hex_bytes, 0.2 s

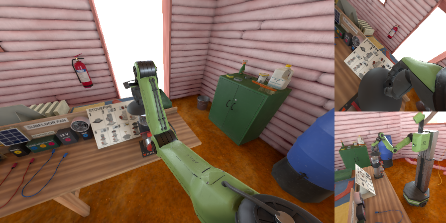R -151 309 521, 2 100 9, -58 -6 81, 19, tips 15 27 124, 23 61 125, 7 63 126, -10 43 56. Base. Head -26 36. Camera 732, 0 59 81, 100 0 0

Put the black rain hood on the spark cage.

800800800800800800F458008008008008008008008008008008008008008007FD800800
